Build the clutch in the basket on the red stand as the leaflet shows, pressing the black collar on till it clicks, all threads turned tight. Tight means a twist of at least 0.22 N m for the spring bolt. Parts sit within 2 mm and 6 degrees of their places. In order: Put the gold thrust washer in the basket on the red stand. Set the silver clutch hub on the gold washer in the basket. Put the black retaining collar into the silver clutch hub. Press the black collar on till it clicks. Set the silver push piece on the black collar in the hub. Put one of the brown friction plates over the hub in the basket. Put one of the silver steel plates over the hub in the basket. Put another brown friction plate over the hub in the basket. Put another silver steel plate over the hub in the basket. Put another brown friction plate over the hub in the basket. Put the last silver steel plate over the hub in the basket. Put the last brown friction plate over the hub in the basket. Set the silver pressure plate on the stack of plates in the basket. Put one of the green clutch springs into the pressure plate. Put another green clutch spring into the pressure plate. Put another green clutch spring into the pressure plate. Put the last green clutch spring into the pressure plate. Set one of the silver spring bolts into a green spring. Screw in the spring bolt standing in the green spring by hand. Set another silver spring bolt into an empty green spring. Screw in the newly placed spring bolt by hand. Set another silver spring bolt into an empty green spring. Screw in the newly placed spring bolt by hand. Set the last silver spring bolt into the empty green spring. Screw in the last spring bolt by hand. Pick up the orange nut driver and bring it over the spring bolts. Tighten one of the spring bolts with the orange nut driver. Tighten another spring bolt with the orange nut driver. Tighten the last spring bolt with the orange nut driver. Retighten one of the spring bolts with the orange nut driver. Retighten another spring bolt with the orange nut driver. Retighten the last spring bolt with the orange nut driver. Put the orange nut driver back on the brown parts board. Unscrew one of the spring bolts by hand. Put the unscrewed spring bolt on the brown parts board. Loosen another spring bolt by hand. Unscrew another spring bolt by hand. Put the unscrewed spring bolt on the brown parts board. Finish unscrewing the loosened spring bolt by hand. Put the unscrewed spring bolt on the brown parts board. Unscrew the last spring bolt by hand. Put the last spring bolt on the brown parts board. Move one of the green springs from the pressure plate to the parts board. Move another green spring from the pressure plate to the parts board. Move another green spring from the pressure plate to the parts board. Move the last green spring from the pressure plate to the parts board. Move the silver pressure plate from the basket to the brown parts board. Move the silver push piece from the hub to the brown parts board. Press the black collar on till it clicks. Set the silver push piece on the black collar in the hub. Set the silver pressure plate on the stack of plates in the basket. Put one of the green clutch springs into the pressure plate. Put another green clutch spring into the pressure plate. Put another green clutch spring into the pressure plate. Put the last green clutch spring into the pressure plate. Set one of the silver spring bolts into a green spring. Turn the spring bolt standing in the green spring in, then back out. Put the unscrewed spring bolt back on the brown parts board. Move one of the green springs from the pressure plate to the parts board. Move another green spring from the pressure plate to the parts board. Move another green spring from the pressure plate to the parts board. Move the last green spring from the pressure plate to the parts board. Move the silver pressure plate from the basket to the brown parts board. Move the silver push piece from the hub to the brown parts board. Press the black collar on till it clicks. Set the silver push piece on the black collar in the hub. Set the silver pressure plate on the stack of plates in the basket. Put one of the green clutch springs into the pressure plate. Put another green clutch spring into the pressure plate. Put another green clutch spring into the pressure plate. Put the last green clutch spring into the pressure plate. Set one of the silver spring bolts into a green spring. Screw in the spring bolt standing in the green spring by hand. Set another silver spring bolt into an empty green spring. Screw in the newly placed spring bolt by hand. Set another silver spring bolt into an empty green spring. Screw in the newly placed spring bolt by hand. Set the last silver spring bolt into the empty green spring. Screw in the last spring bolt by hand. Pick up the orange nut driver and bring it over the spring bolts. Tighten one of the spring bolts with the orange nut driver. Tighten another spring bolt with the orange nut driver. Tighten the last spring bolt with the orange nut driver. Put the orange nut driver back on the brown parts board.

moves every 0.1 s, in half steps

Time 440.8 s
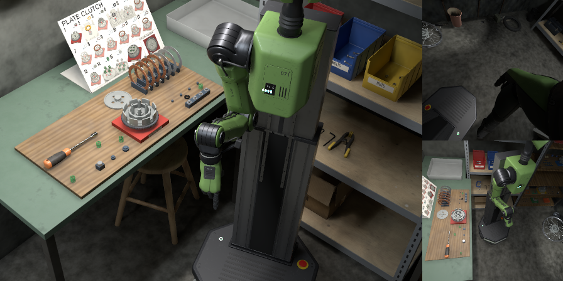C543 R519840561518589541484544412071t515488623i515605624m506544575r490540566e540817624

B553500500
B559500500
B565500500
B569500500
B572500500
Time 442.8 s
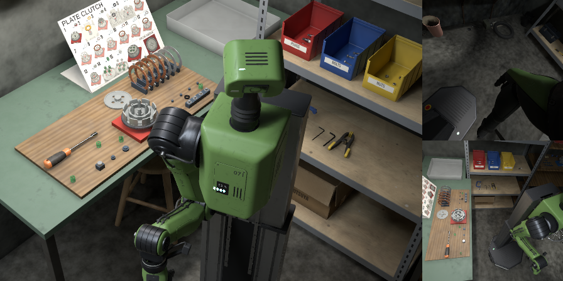C543 R484840468519589541483544412071t515488623i515605624m506544575r490540566e505817529

B500500479
R498500498500502500500 B500500472
B500500465
B500500458
B500500452
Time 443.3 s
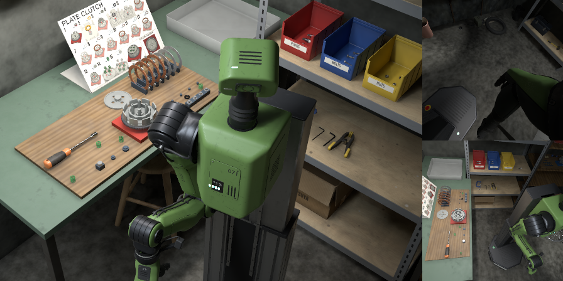C543 R479840474524589538472544415071t515488623i515605624m506544575r490540566e506817532

B500500447
B500500441
R500500500 B500500435
B500500430
B500500426
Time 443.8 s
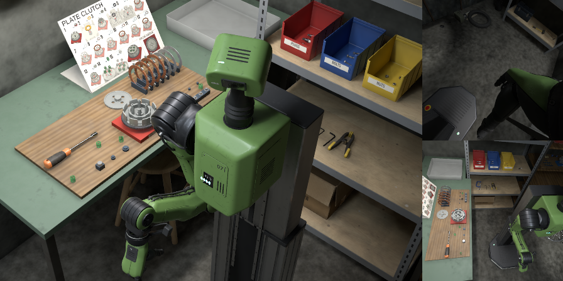C543 R471840488532589532453544423071t515488623i515605624m506544575r490540566e511817537

B500500423
B500500419
B500500416
B500500414
B500500412
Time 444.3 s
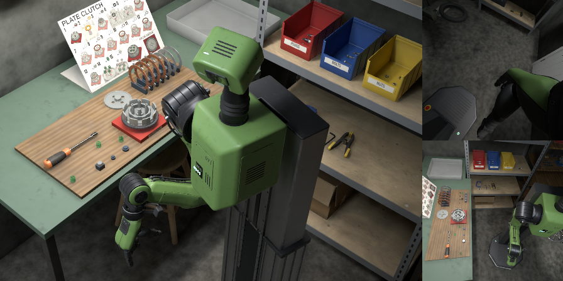C543 R466840507540589521433544440071t515488623i515605624m506544575r490540566e518817543

B500500411
B500500410
B500500410
B500500411
B500500412
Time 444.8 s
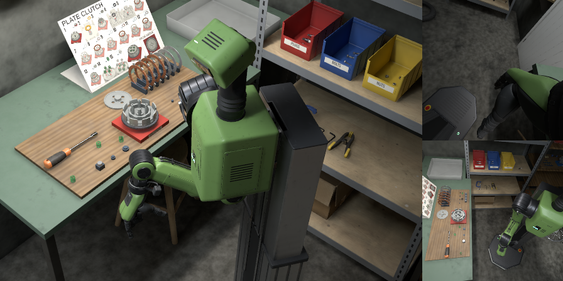C543 R467840529544589508417544465071t515488623i515605624m506544575r490540566e528817546

B500500413
B500500416
B500500420
B500500423
B500500427
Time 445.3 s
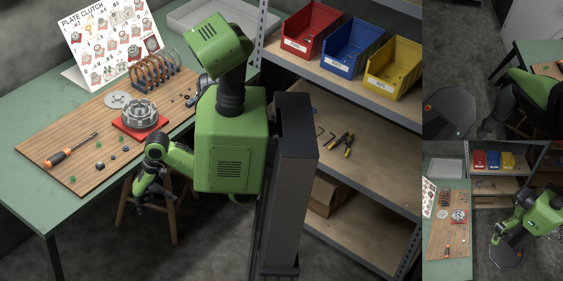C543 R473840547545589495411544490071t515488623i515605624m506544575r490540566e537817546

B500500432
B500500436
B500500441
B500500447
B500500454
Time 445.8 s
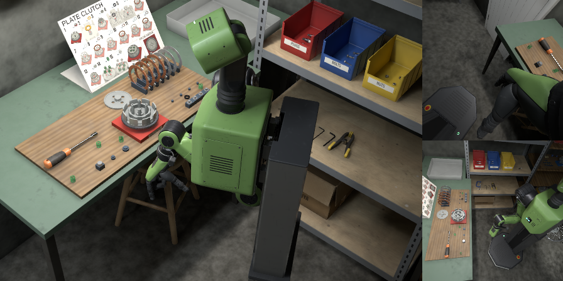C543 R482840559542589485411544509071t515488623i515605624m506544575r490540566e544817544

B500500460
B500500467
B500500474
B500500481
B500500488
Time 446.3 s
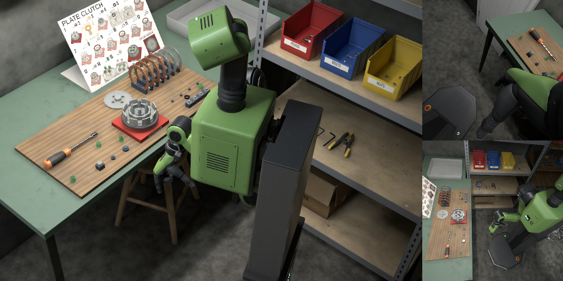C543 R486840564541589481412544518071t515488623i515605624m506544575r490540566e547817543

hold
hold
hold
B500500500
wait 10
R499500510502504500500t500502501i500494502
R499498524506510500500t500510502i500484501
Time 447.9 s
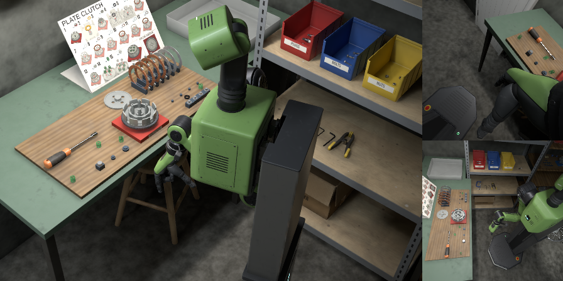C543 R487840565541589481412544520071t515488623i515604624m506544575r490540566e548817543

R497498546512518497500t500512501i500485499
R494500566516526497500t500513501i500489495
R491502583518530495500i500489484
R489504589520532495500i501489484
R489502593520534497500t500500497i501490488
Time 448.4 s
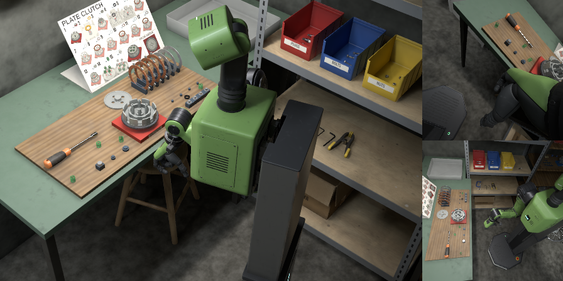C543 R485840582540590484421543544042t515504625i516579611m506544575r490540566e547819562

R489502593520536497500t500504493i501490496
R491502595520534495500t500510486i500495500
R493502597520534495500t500511484i500495500
R493500597520534497500t500510488i500498500
R493498597520536497500t501509494
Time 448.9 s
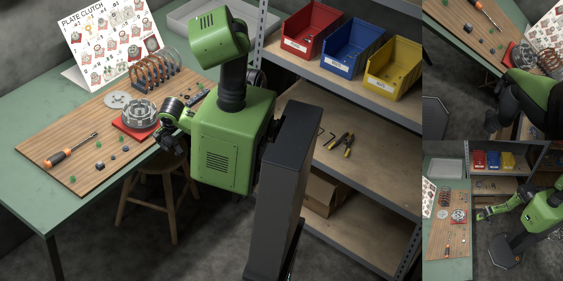C543 R482841606538591487441535573025t516516608i517570608m506544575r490540566e545816584

R496496598518536497500t501509498
R498496598518536497500t501502499i501496499m500500499
R500494598518534497500i500499500
R502492600518534497500t500501500
R504490600518536497500t500506499i500496499m500500499r500500499
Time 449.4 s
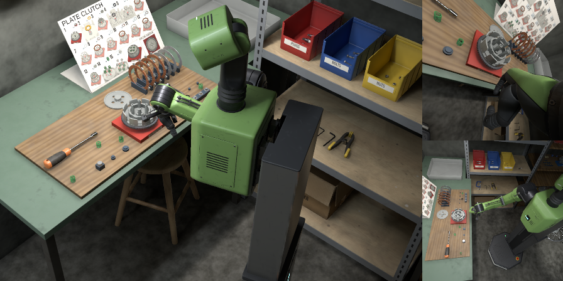C543 R481840631537592489468524592019t517522606i517568608m506544574r490540566e541809601

R506488600518536499500t500502500i500501500m500500501r500500501
R508488600516536499500t501501500m500500501r500500501
R510486602516536499500t500499501
R514484603516536499500
R516484603516536501500
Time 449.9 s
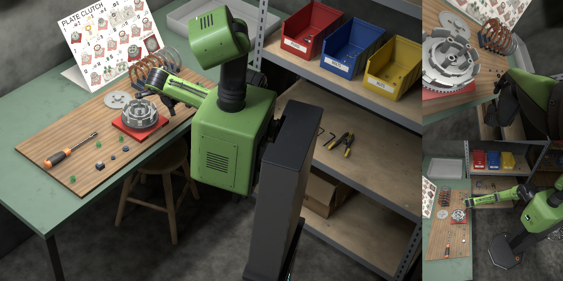C543 R483837657535593490501511599016t517525607i517569607m506544574r490540567e535801614

R520482603514538503500
R524480603514538503500
R528478601514536503500
R532478598514536505500
R533476592512534507500
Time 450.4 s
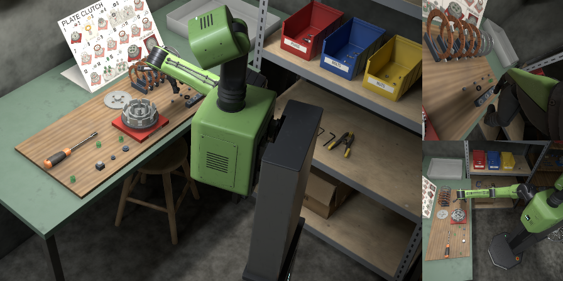C543 R488832683529595490534500594016t517525607i517569607m506544574r490540567e529792624

R533476584510532507500
R528482563508524506500
R520488539506516504500
R511494517
hold
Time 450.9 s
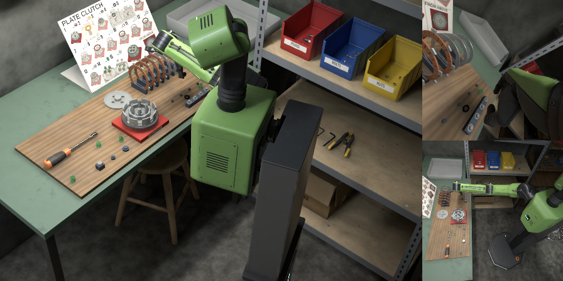C543 R494828698522597490551497586016t517525607i517569607m506544574r490540567e525785629

hold
hold
hold
hold
R500508498e500510500
R500524498e500526500
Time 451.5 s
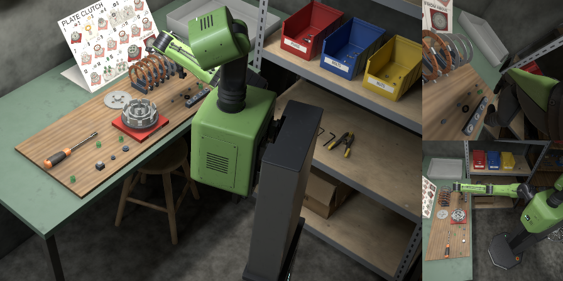C543 R494829697523597491551496586016t517525607i517569607m506544574r490540567e525785629

R500542500e500542500
R498554500e500548498
R498558500e500550498
R498554500e500548498
R500544500e500546500
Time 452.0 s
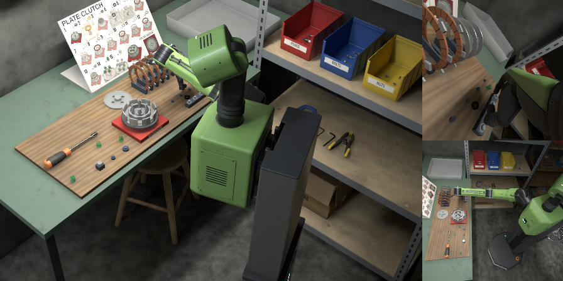C543 R494843697522597490551497586016t517525607i517569607m506544574r490540567e525797629

R500532500e500542502
hold
hold
hold
R500502498
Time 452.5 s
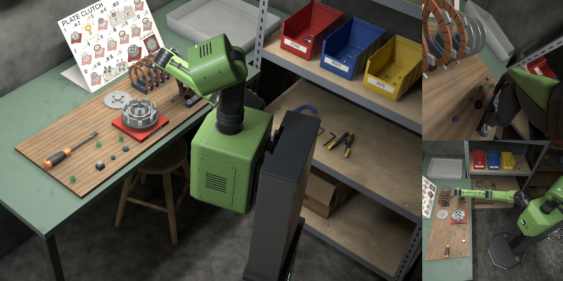C543 R494846697523597491551496586016t517525607i517569607m506544574r490540567e525802629

hold
hold
hold
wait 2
R500504500500496500500
R500510500500490498500
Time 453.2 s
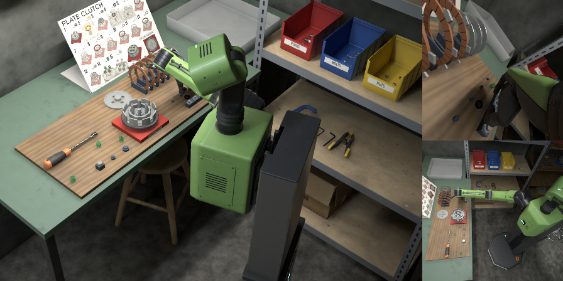C543 R494847698523597491549496587016t517525607i517569607m506544574r490540567e525803629

R498516500498484496500
R498518500498482496500
R498520500498480496500
R498522498498478494500
R498522498498478494500
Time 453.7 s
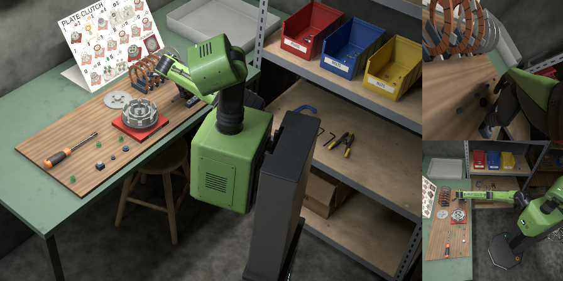C543 R494852698529596493533497594016t517525607i517569608m506544574r490540567e528805628

R498522498500478494500
R498520500500480496500
R498522500500482496500
R498522500500486498500
R498522498500490500500
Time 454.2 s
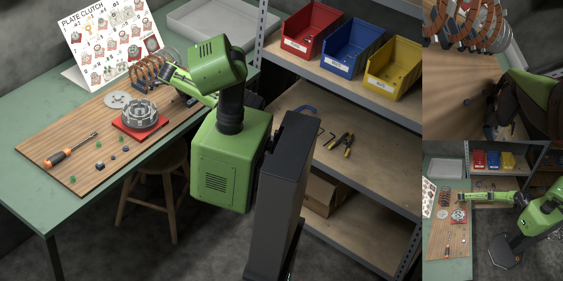C543 R494857698532595498518496598016t518525607i517569607m506544574r490540567e531807626

R500516498
R502508498500498500500
hold
Rt499499500
Rt499504500i500496500
Rt500505500
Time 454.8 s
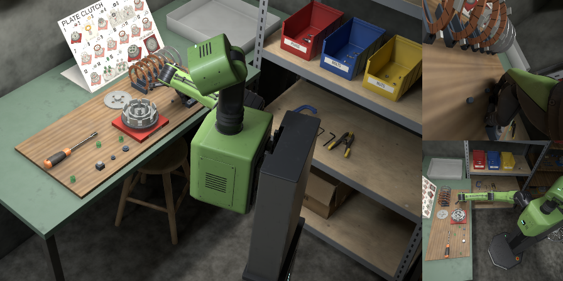C543 R494858698532595498516497599013t518527606i517567608m506544574r490540567e531808626

Rt500504500i501495500
Rt500502500i501495500
Rt500501500i501495500
Rt500499500i499500500
Rt500500499i500498499m500500499r500500499
Rt500502499i500498499m500500497r500500497
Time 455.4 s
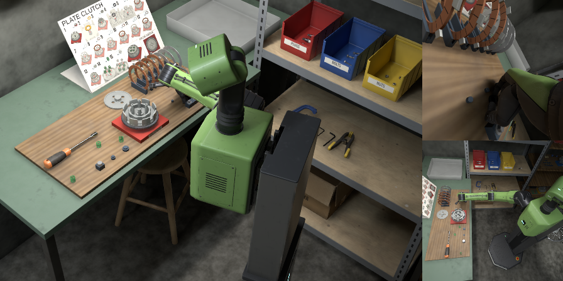C543 R494858698532595498516496599009t517529606i518563607m506544574r490540566e531808626

Rt500503499i500496499
Rm500500497r500500497
R500500500i501496499m500500497r500500497
R500492500500502500500m500500497
R500482500502504500500r500501498
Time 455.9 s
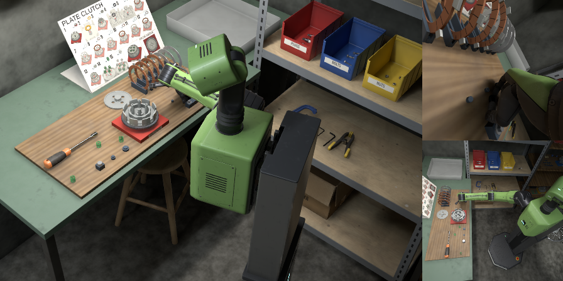C543 R494858697532595498517496599008t517530606i518563608m506544569r490540562e531808626

R500472500502506500500t501504498i501494498m500500498r500501498
R496468498t500503499i500495498m500500497r500501498
R485464491502496498500t500502499r500501498
R473466481500488498500m500501499
R460468470500478498500
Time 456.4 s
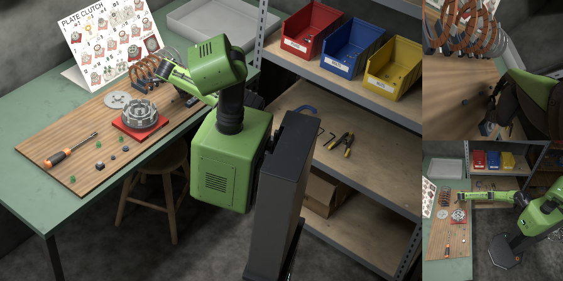C543 R491850696533594500515495599008t518530607i518562608m506544566r490542559e531806627

R448470463498470498500
R444470457498464496500
R441468453498462496500
R441470451498462498500
R443470451498464498500t500503498i501495498
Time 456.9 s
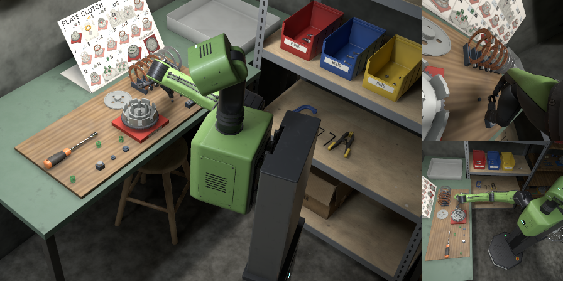C543 R477842685534594509484496599008t518530607i518562608m506545566r490542559e531809624

R443470449498464498500i501496498m500500499r500500499
R443468447500464498500
R445470447500462498500
R447472445500462498500r500500501
R447476445500464498500
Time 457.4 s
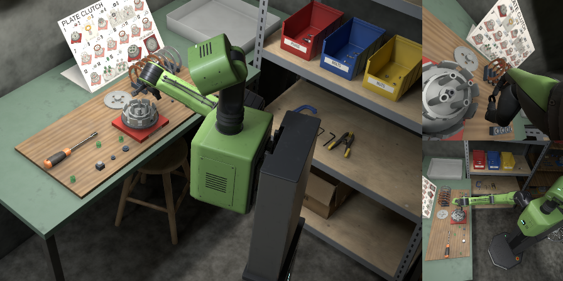C543 R463834672531593520453497588008t518531607i518562608m506545565r490542558e527813620

R449480443500464498500
R453492447500466498500
R459502450500468498500
R472508462500476498500
R480508473500486500500
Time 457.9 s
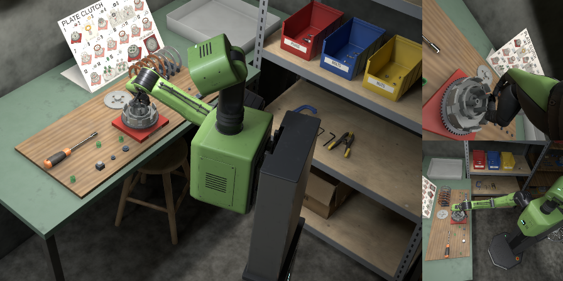C543 R453832660526592528430498571008t518531607i518562608m506545565r490542559e522818614

R489504487500494500500
hold
R500500498500500500500
R500500500
R500500500
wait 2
